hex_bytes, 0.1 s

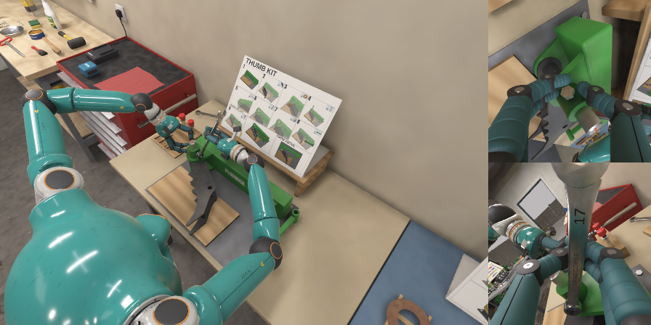R -137 700 760, -74 0 68, 55 59 59, 0, tips 0 3 141, 12 3 146, -12 3 145. L -219 772 764, 55 83 -2, 79 -52 33, 15, tips 0 18 145, 12 -7 143, -12 -22 147. Base. Camera 900, 0 75 66, 100 0 0

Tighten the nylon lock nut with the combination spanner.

7EA7228028037F25A4FFE8008008008008008008008008008008008008F778F77DD328008008008007F080180080E800800800800
